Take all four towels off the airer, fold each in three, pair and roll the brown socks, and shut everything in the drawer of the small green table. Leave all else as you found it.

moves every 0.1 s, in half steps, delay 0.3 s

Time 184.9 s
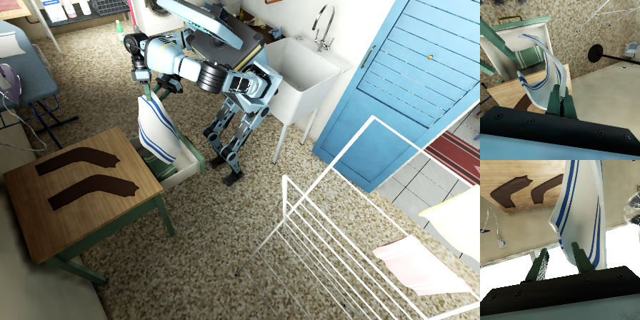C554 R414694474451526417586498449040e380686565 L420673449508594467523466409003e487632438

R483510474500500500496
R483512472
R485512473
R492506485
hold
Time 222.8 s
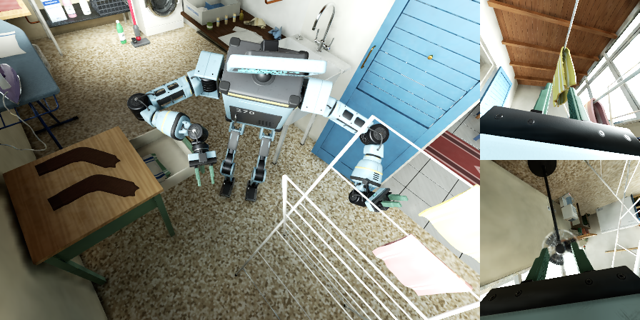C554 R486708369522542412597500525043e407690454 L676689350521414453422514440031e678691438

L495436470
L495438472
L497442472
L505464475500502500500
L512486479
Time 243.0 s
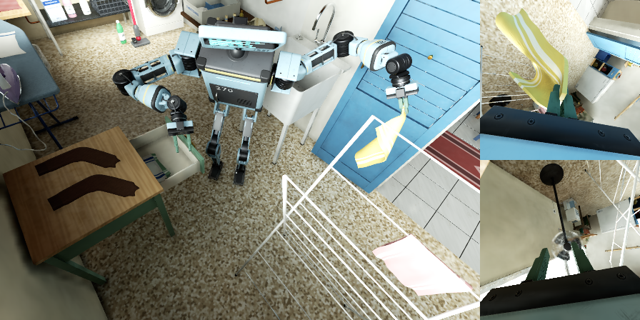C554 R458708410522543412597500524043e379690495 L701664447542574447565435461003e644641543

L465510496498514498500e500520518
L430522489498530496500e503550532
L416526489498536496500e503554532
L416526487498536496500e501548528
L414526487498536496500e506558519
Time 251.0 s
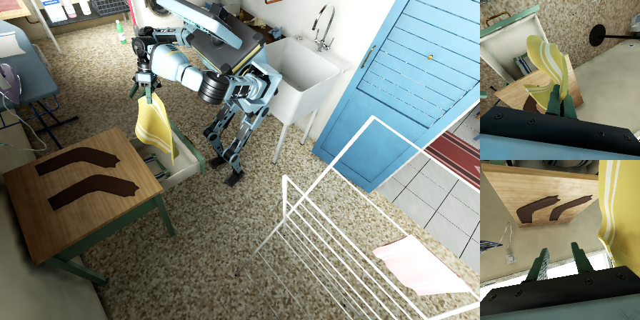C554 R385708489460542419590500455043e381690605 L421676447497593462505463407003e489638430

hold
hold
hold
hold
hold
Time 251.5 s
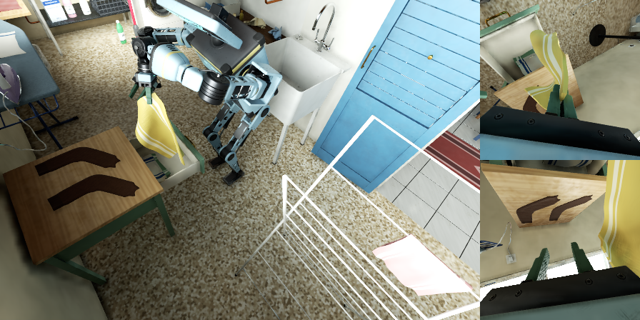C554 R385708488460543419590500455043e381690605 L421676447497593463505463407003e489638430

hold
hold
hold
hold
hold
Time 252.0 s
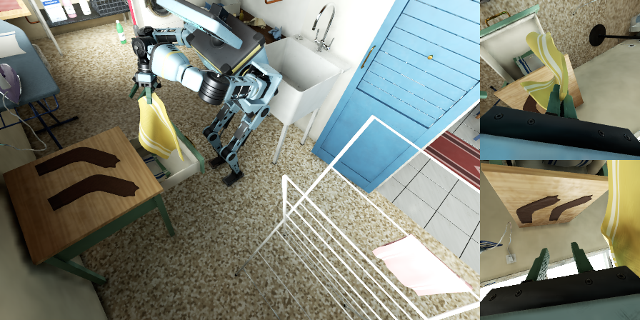C554 R385708488460542419590500455043e381690605 L421676447497593463505463407003e489638430

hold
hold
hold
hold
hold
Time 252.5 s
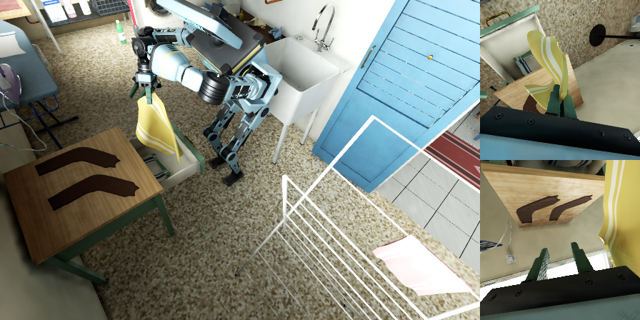C554 R385708488460542419590500455043e381690605 L421676447497593463505463407003e489638430

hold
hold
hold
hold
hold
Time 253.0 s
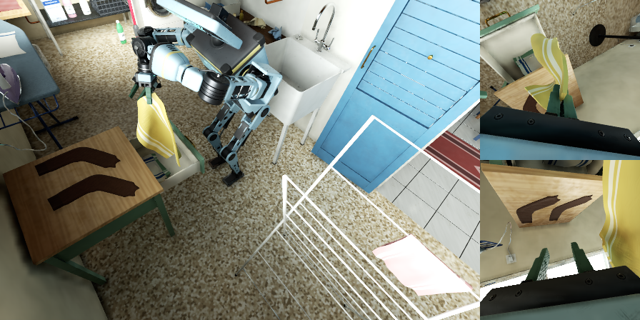C554 R385708488460543419590500455043e381690605 L421676447497593463505463407003e489638430

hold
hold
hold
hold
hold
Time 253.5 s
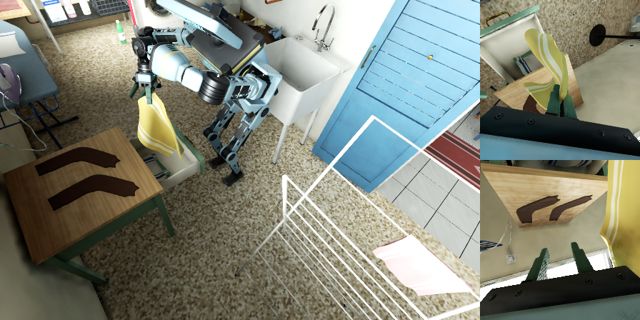C554 R385708488460543419590500455043e381690605 L421676447497593463505463407003e489638430

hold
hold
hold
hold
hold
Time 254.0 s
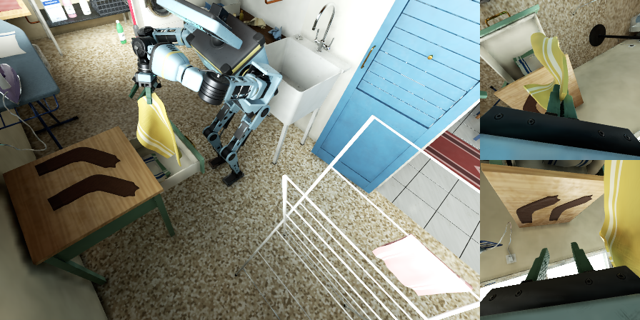C554 R385708488460543419590500455043e381690605 L421676447497593463505463407003e489638430

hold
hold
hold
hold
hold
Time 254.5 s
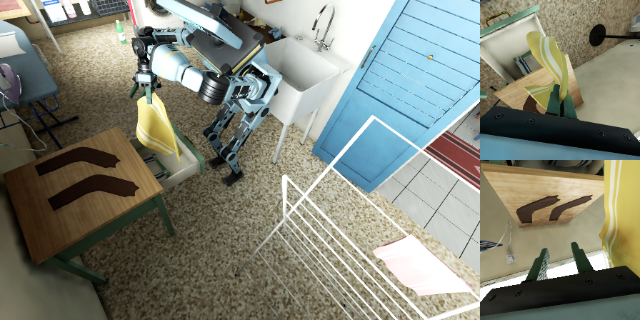C554 R385708488460543419590500455043e381690605 L421676447497593463505463407003e489638430

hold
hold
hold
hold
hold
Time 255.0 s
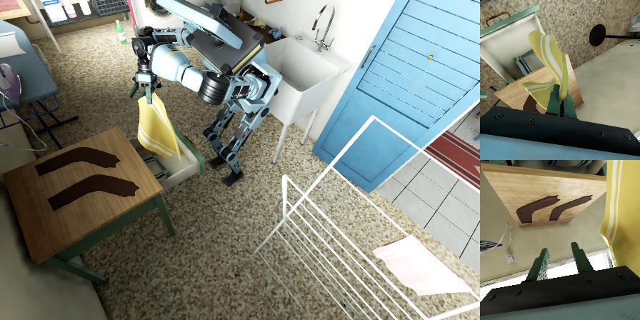C554 R385708488460543419590500455043e381690605 L421676447497593463505463407003e489638430

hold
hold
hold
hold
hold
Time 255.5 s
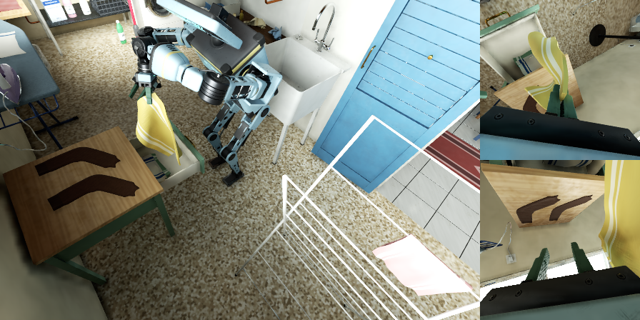C554 R385708488460543419590500455043e381690605 L421676447497593463505463407003e489638430

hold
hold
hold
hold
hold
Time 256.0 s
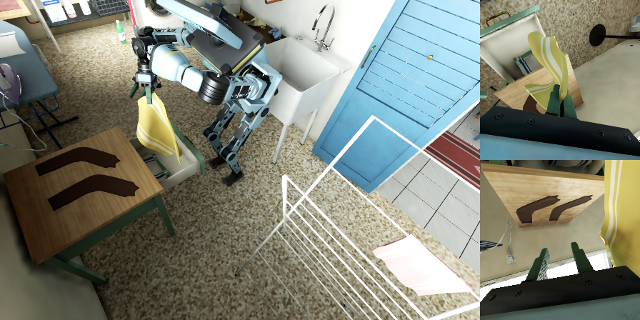C554 R385708488460543419590500455043e381690605 L421676447497593463505463407003e489638430

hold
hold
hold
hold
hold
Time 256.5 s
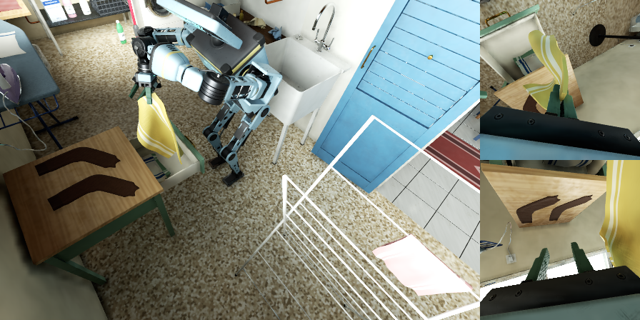C554 R385708488460543419590500455043e381690605 L421676447497593463505463407003e489638430

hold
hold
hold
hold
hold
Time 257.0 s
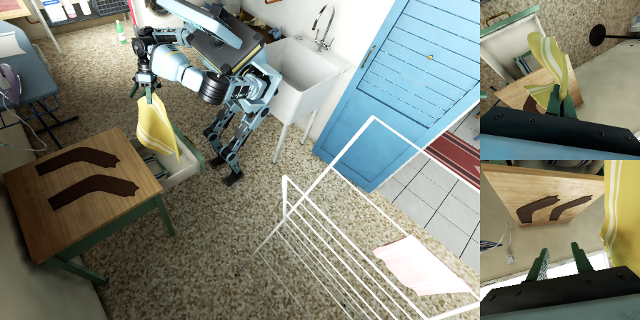C554 R385708488460543419590500455043e381690605 L421676447497593463505463407003e489638430

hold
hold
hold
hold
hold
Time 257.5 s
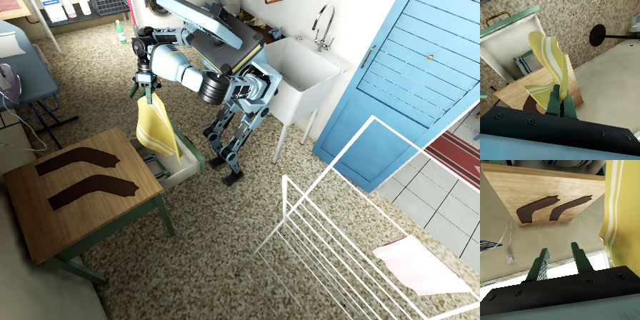C554 R385708488460543419590500455043e381690605 L421676447497593463505463407003e489638430

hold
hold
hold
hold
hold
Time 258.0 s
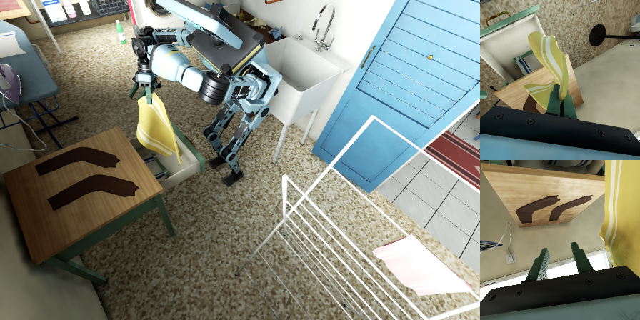C554 R385708488460543419590500455043e381690605 L421676447497593463505463407003e489638430

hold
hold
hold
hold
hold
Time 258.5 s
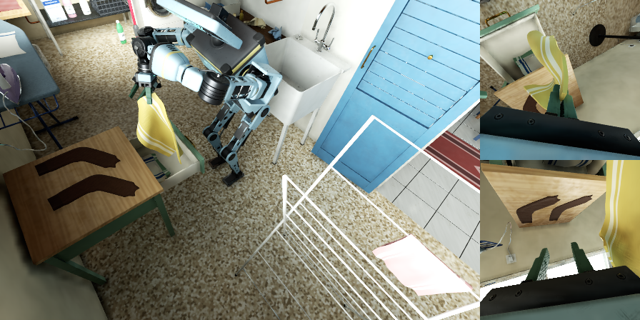C554 R385708488460543419590500455043e381690605 L421676447497593463505463407003e489638430

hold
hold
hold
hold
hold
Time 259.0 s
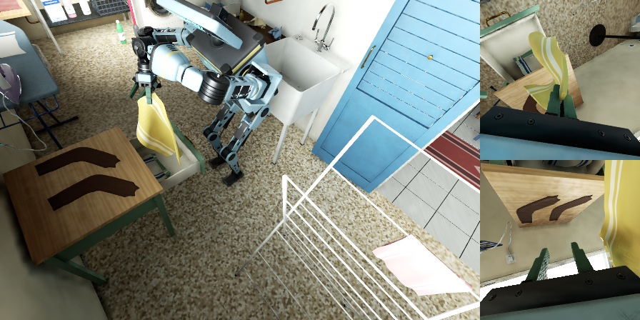C554 R385708488460543419590500455043e381690605 L421676447497593463505463407003e489638430

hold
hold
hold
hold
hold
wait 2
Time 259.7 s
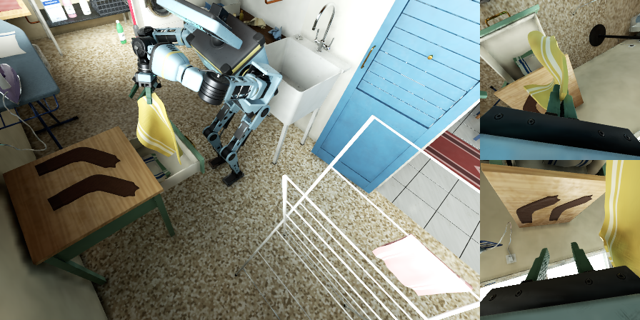C554 R385708488460542419590500455043e381690605 L421676447497593463505463407003e489638430

R518490478492488505500
R536478456487478509500
R543474445485474512500
R543474445483474512497
R543474447483474510500e497508470
R543472449483472510500
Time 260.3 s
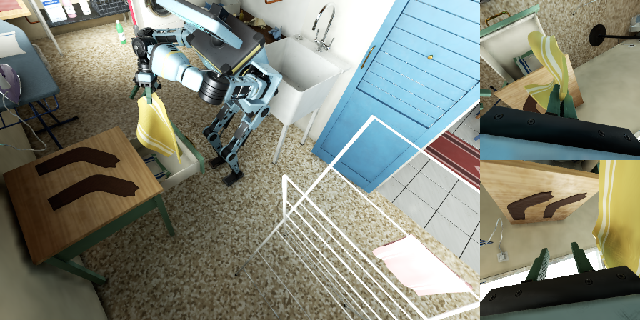C554 R389706484465537414593501463043e380691603 L421676447497593463505463407003e489638430

R543472449483472512500
R541478451485474512500
R524488457491484507500
R506500461496496502497
R498504462
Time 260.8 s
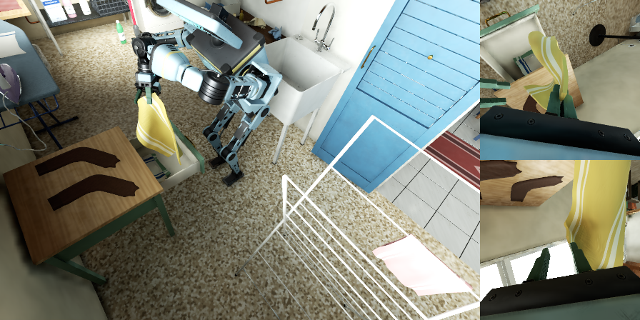C554 R400699469485521403599508486040e380694594 L421676447497593463505463407003e489637430

R498506464500500500497
R496506464e501498468
R496508464e501498468
R496506464
R498506466
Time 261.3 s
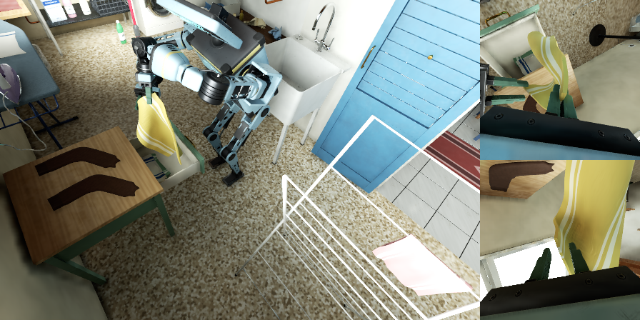C554 R403698458491516402599510493035e380697584 L421676447497593463505463407003e489637430

R498502480
hold
R500500500
R500500500
R500500500500500500465
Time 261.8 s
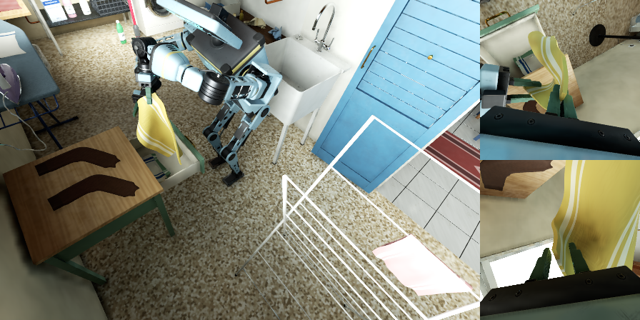C554 R402700450491516402599510493035e381697576 L421676446497593463505463407003e489638430

hold
hold
hold
hold
hold
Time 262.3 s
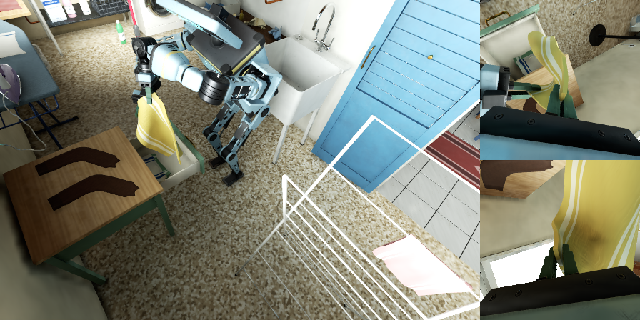C554 R402700450491516402599510493006e381697576 L421676447497593463505463407003e489638430

hold
hold
hold
hold
hold
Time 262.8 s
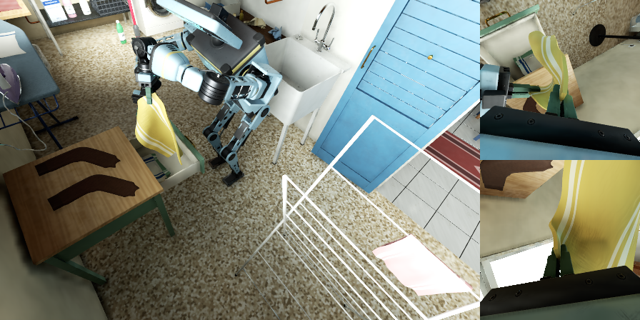C554 R402700450491516402599510493003e381697576 L421676447497593463505463407003e489638430

hold
hold
R505494510510496503500 L504502504502510502500e514490495
R508488519519492508500 L509504505504520504500e529484487
R508484523523488512500 L511504507504522504500e528492483
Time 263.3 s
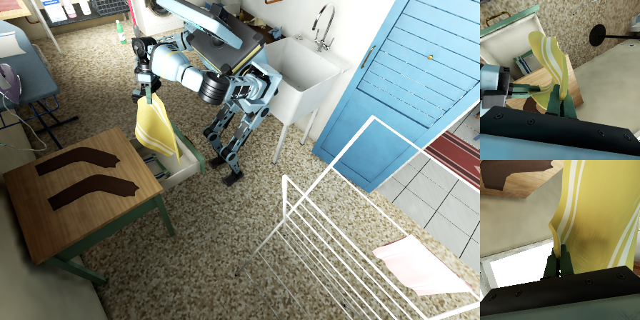C554 R402700450491516402599510493003e381697576 L421676447497593463505463407003e489638430

R510488523523488512500 L511506507504522504500e524502481
R508486523523490510500 L511506507504524504500
R508486523525490509500 L511504507506524503500
R511484525525488511500 L511504507506524503500
R509486525523488512500 L511506507507522505500
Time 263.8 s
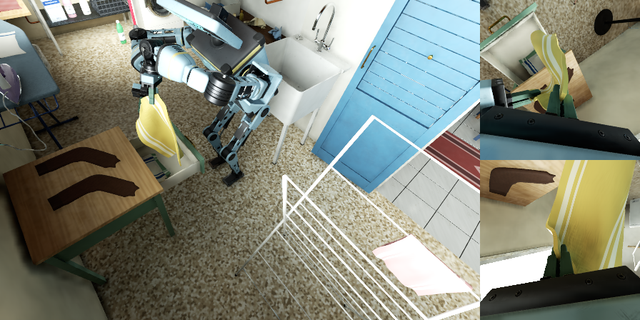C554 R405697455497532405598519503003e377681578 L423677448488594467490466407003e494636427

R509486525523490510500 L511506507505522506500
R509486525523490510500 L511506509504522504500
R508486523523488512500e516430498 L511504509504524504500
R508486523523488512500e516436500 L511504507506524503500
R509484525523490510500e518446496 L511506507506522503500
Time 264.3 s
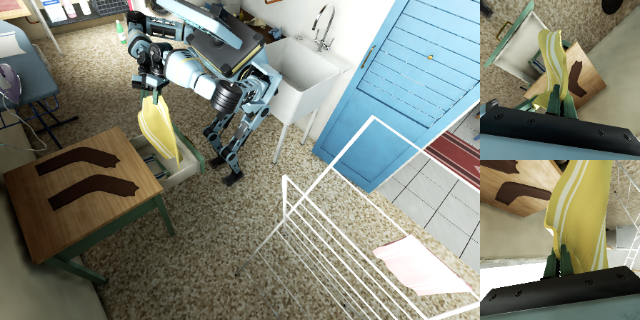C554 R407693462501552415595526517003e378660580 L426679450478594475472469409003e501639421

R509486525525490509500 L511506507504522504500
R509486525525490511500 L511504509504524504500
R509486525523488512500 L511504509504524504500e518526482
R509484525523488510500 L511504507505522506500e518524484
R509484527523490510500 L511506507504522504500
